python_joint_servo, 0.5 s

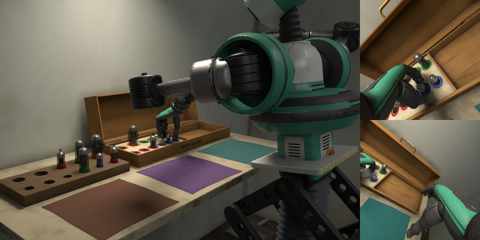R joints 12 111 6 127 87 -57 45, 459 -305 1039, 0 0 -100, 100 0 0, 96, tips 15 -12 123, 21 106 124, 4 106 125, -13 107 122, -28 104 102. L joints 85 17 -91 91 39 -78 83, 555 -40 845, 2 0 -100, -100 -5 -2, 35, tips 15 -22 124, 24 -72 125, 7 -72 125, -10 -41 64, -22 -40 58. Torso joints 225. Base. Camera -399 932 1209, 66 -72 -21, -73 -68 2
right.servo_j([0.213, 1.934, 0.108, 2.216, 1.523, -0.993, 0.787])
right.gripper.move(0.096)
right.move_thumb(0.015, -0.012, 0.123)
right.move_index(0.021, 0.106, 0.124)
right.move_middle(0.004, 0.106, 0.125)
right.move_ring(-0.013, 0.107, 0.122)
right.move_little(-0.028, 0.104, 0.102)
left.servo_j([1.483, 0.293, -1.594, 1.585, 0.680, -1.367, 1.455])
left.gripper.move(0.035)
left.move_thumb(0.015, -0.022, 0.124)
left.move_index(0.024, -0.072, 0.125)
left.move_middle(0.007, -0.072, 0.125)
left.move_ring(-0.010, -0.041, 0.064)
left.move_little(-0.022, -0.040, 0.058)
torso.move(0.225)
base.move(0.000, 0.000, 0.000)

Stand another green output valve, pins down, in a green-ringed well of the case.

right.servo_j([0.214, 1.933, 0.107, 2.216, 1.523, -0.993, 0.787])
left.servo_j([1.517, 0.296, -1.567, 1.602, 0.717, -1.404, 1.433])
left.gripper.move(0.048)
left.move_thumb(0.015, -0.015, 0.124)
left.move_index(0.024, -0.078, 0.125)
left.move_middle(0.007, -0.078, 0.125)
left.move_ring(-0.010, -0.041, 0.066)
left.move_little(-0.021, -0.040, 0.059)
